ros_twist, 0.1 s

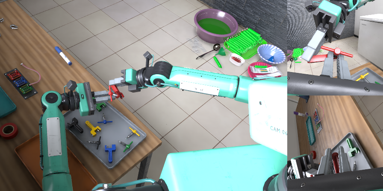R 679 182 143, 36 74 -57, 24 -66 -71, 14. L 613 199 152, 16 -98 -8, -96 -14 -24, 9. Camera -38 265 964, 61 -18 -77, -16 -98 10

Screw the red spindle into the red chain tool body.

right_twist: {linear: {x: 0.000, y: 0.000, z: 0.000}, angular: {x: 0.00, y: 0.00, z: 0.00}}
right_gripper: {position: 0.000}
left_twist: {linear: {x: -0.001, y: 0.009, z: 0.015}, angular: {x: 0.00, y: 0.00, z: 0.00}}
left_gripper: {position: 0.000}
